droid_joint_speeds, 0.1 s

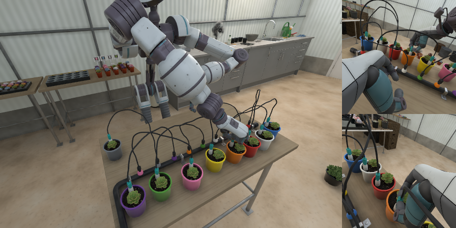R joints 127 9 -147 84 -18 3 169, 784 90 116, -17 26 -95, 86 52 -1, 1, tips 23 40 133, 27 68 137, 9 56 79. L joints 75 55 -100 142 -9 -81 151, 507 75 122, 41 -57 -71, -81 -58 0, 12, tips 24 -36 133, 26 -81 135, 8 -54 92. Torso joints 507. Base. Camera 1145 -427 637, -75 37 -54, 46 89 -3

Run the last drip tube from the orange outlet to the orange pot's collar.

[0.00, -0.01, -0.01, 0.03, 0.01, -0.04, 0.00, 1.00, 0.000, 0.000, 0.000, 0.000, 0.000, 0.000, 0.000, 0.000, 0.000, 0.00, 0.00, 0.00, 0.00, 0.00, 0.00, 0.00, 0.90, 0.000, 0.000, 0.000, 0.000, 0.000, 0.000, 0.000, 0.000, 0.000, 0.000, 0.000, 0.000, 0.00]
